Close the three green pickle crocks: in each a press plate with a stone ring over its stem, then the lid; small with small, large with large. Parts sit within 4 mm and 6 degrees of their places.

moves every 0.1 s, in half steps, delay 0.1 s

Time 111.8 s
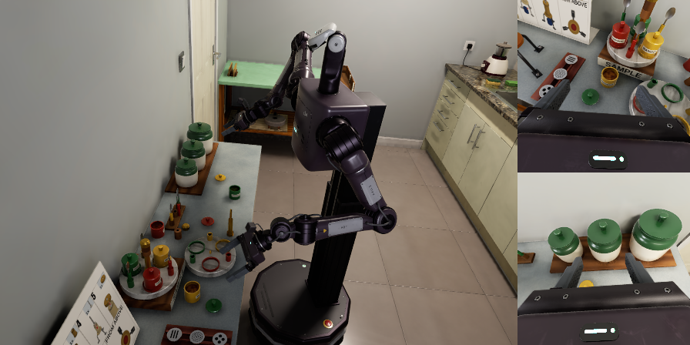C533 R472713662419558505507500600069e561610687 L485733462421557480475500597110e616703495

hold
hold
hold
hold
hold
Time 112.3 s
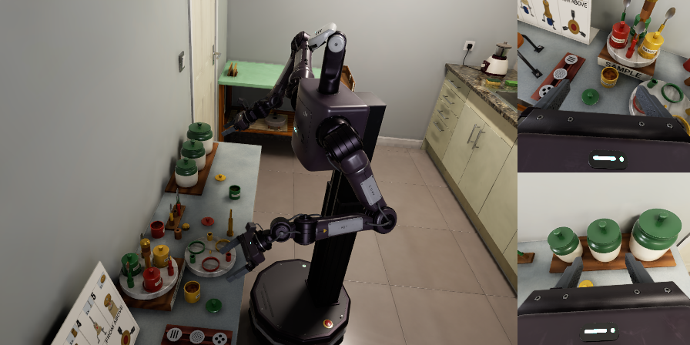C533 R472714663419558505507500600069e561610687 L485733462421557480475500597110e616703495

hold
hold
hold
hold
hold
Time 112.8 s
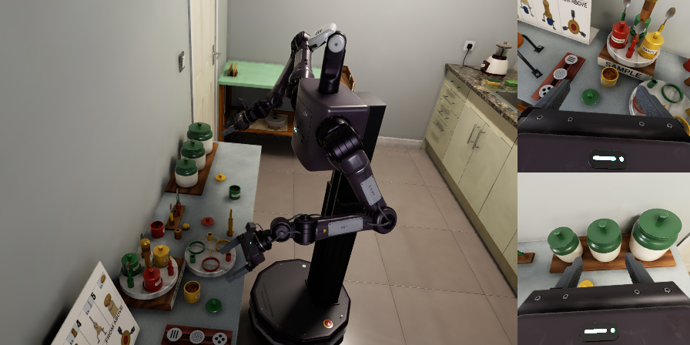C533 R472714663419558505507500600069e561610687 L485733462421557480475500597110e616703495

done
